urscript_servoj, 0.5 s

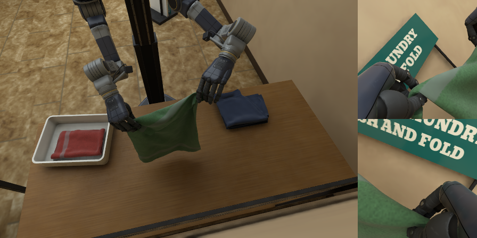R joints -12 53 10 81 8 -80 8, 673 -83 448, 24 36 -90, 97 0 26, 0, tips 15 38 125, 23 53 127, 5 53 128, -12 47 121, -27 49 109. L joints 32 77 -37 65 78 -73 -32, 673 175 553, 34 -26 -90, -60 68 -43, 0, tips 24 -57 120, 21 -74 125, 5 -46 125, -13 -56 122, -28 -58 109. Torso joints 759. Base. Camera 1041 16 1079, -50 9 -86, 20 98 -1
servoj([-0.2011, 0.9269, 0.1795, 1.4058, 0.1396, -1.3889, 0.1387]) # right
rq_move(255) # right
set_thumb([0.015, 0.038, 0.125]) # right
set_index([0.023, 0.053, 0.127]) # right
set_middle([0.005, 0.053, 0.128]) # right
set_ring([-0.012, 0.047, 0.121]) # right
set_little([-0.027, 0.049, 0.109]) # right
servoj([0.5615, 1.3522, -0.6390, 1.1342, 1.3626, -1.2659, -0.5533]) # left
rq_move(255) # left
set_thumb([0.024, -0.057, 0.120]) # left
set_index([0.021, -0.074, 0.125]) # left
set_middle([0.005, -0.046, 0.125]) # left
set_ring([-0.013, -0.056, 0.122]) # left
set_little([-0.028, -0.058, 0.109]) # left
set_torso([0.759])
set_base([0.000, 0.000, 0.0000])

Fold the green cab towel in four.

servoj([-0.2013, 0.9318, 0.1769, 1.4045, 0.1332, -1.3885, 0.1413]) # right
set_thumb([0.018, 0.066, 0.113]) # right
set_index([0.020, 0.036, 0.119]) # right
set_middle([0.005, 0.041, 0.122]) # right
servoj([0.5624, 1.3518, -0.6387, 1.1339, 1.3594, -1.2632, -0.5501]) # left
set_thumb([0.018, -0.067, 0.115]) # left
set_index([0.021, -0.066, 0.124]) # left
set_middle([0.005, -0.040, 0.122]) # left
set_ring([-0.013, -0.057, 0.122]) # left
set_base([0.000, 0.000, -0.0001])
